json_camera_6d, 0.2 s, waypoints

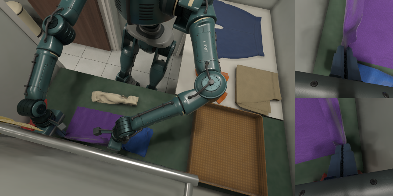R -393 165 623, -1 63 78, -17 77 -62, 2. L -163 206 624, -42 50 75, 17 -77 61, 2. Base. Camera 1530, 5 -36 -93
{"right": {"position": [-0.393, 0.165, 0.623], "rotation": [0.985, 0.135, -0.102, -0.170, 0.767, -0.619], "gripper": 0.002}, "left": {"position": [-0.163, 0.206, 0.624], "rotation": [-0.892, -0.384, -0.240, 0.169, -0.774, 0.611], "gripper": 0.002}, "base": [0.000, 0.000, 0.000]}

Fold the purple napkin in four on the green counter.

{"right": {"position": [-0.389, 0.148, 0.631], "rotation": [0.985, 0.117, -0.129, -0.171, 0.800, -0.576], "gripper": 0.005}, "left": {"position": [-0.159, 0.188, 0.631], "rotation": [-0.894, -0.371, -0.250, 0.175, -0.804, 0.568], "gripper": 0.006}, "base": [0.000, 0.000, 0.000]}
